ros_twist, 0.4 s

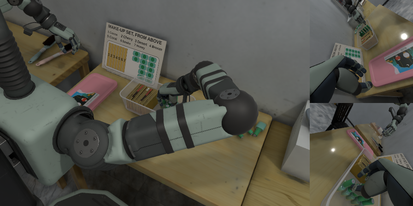R 426 -160 100, -1 7 -100, -3 100 7, 11, tips 13 22 104, 13 57 106, 5 35 60, -8 34 55. L 399 282 174, 1 -1 -100, -47 88 -1, 23, tips 12 -22 104, 18 -57 105, 4 -57 106, -11 -57 102. Base. Camera -146 -520 795, 57 41 -71, 57 -82 -1

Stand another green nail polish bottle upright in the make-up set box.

right_twist: {linear: {x: 0.060, y: -0.160, z: 0.027}, angular: {x: 0.20, y: 0.17, z: -1.18}}
right_gripper: {position: 0.012}
right_thumb: {thumb_x: 0.000, thumb_y: 0.000, thumb_z: 0.000}
right_index: {index_x: 0.000, index_y: 0.000, index_z: 0.000}
right_middle: {middle_x: 0.000, middle_y: 0.002, middle_z: 0.003}
right_ring: {ring_x: 0.000, ring_y: 0.000, ring_z: 0.000}
left_twist: {linear: {x: -0.001, y: -0.001, z: 0.000}, angular: {x: 0.00, y: 0.00, z: 0.00}}
left_gripper: {position: 0.023}
left_thumb: {thumb_x: 0.000, thumb_y: 0.000, thumb_z: 0.000}
left_index: {index_x: 0.000, index_y: 0.000, index_z: 0.000}
left_middle: {middle_x: 0.000, middle_y: 0.000, middle_z: 0.000}
left_ring: {ring_x: 0.000, ring_y: 0.000, ring_z: 0.000}
cmd_vel: {linear: {x: 0.000, y: 0.000}, angular: {z: 0.000}}
